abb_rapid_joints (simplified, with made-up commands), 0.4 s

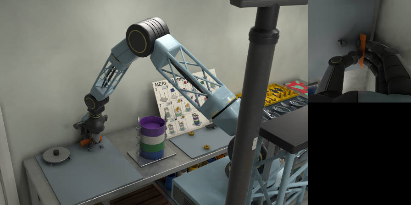R joints -21 52 -6 92 -4 18 24, 845 212 37, 32 0 -95, 95 -2 32, 0, tips 0 -2 172, 30 20 178, 0 20 179, -30 20 179. Torso joints 554. Base. Camera -506 774 972, 74 -51 -45, -56 -83 2
MoveAbsJ [-21.2,52.4,-5.9,91.6,-4.3,18.4,23.6], v10, fine, tool0;
g_MoveTo 0.0;
Set_thumb [0.0,-2.3,171.6];
Set_index [30.3,19.7,178.5];
Set_middle [0.0,19.6,178.6];
Set_ring [-30.3,19.6,178.6];
Set_torso [553.9];
Set_base [0.0,0.0,0.0];

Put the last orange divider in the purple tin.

MoveAbsJ [-21.1,52.0,-5.9,91.6,-4.3,18.7,23.5], v10, fine, tool0;
Set_thumb [0.0,-2.6,170.0];
Set_index [30.3,14.4,177.5];
Set_middle [0.0,14.4,176.7];
Set_ring [-30.3,14.1,176.4];
Set_base [0.2,0.0,0.0];
